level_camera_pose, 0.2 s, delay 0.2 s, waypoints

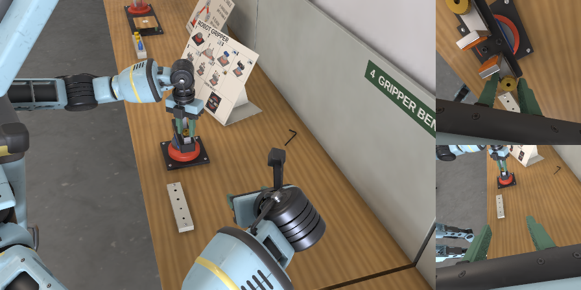R 62 569 549, -23 58 78, 96 -1 29, 60. L -98 793 1057, 1 100 0, 91 -1 -42, 32. Base. Camera 938, 0 63 78, 100 -1 0
R516642387477558578596499529060 L475698514501600500591499458032 B500500500

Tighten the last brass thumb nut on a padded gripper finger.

L476698514500600500590500543032
